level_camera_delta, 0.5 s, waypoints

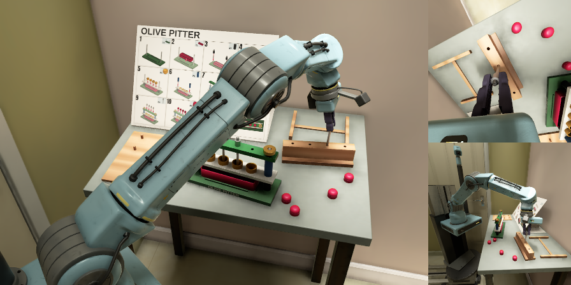R 280 615 844, 23 97 -11, -42 0 -91, 13. Base. Camera 736, -2 62 79, 100 3 0

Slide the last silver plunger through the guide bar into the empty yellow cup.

R426437498500501500497 B500500500
